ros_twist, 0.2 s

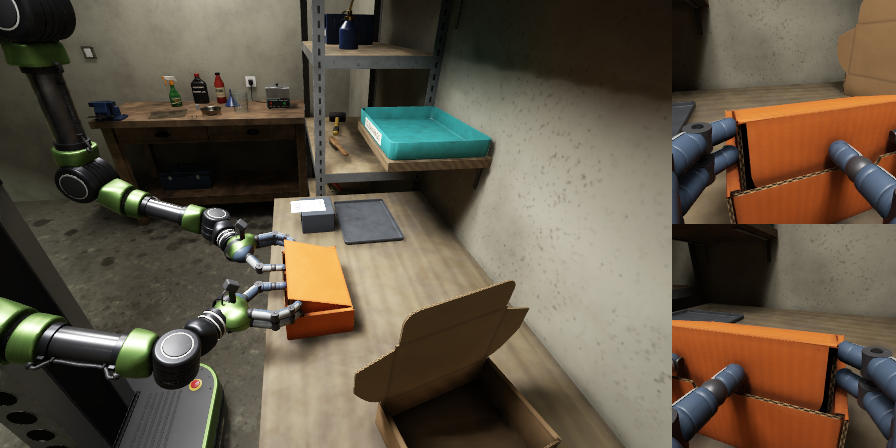R 557 -110 93, 93 35 -8, 36 -93 9, 68, tips 0 -39 145, 12 47 146, -12 47 147. L 553 37 92, 96 -28 -9, -29 -95 -9, 68, tips 0 43 145, 12 -42 146, -12 -42 147. Base. Camera 594 -600 599, 12 83 -55, 99 -13 1

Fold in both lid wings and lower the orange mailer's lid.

right_twist: {linear: {x: -0.043, y: -0.028, z: 0.000}, angular: {x: 0.00, y: 0.00, z: 0.00}}
right_gripper: {position: 0.066}
right_thumb: {thumb_x: 0.000, thumb_y: 0.000, thumb_z: 0.000}
right_index: {index_x: 0.000, index_y: 0.000, index_z: 0.000}
right_middle: {middle_x: 0.000, middle_y: 0.000, middle_z: 0.000}
left_twist: {linear: {x: -0.039, y: 0.023, z: -0.002}, angular: {x: 0.00, y: 0.00, z: 0.00}}
left_gripper: {position: 0.059}
left_thumb: {thumb_x: 0.000, thumb_y: 0.000, thumb_z: 0.000}
left_index: {index_x: 0.000, index_y: 0.005, index_z: 0.000}
left_middle: {middle_x: 0.000, middle_y: 0.000, middle_z: 0.000}
cmd_vel: {linear: {x: 0.000, y: 0.000}, angular: {z: 0.00}}
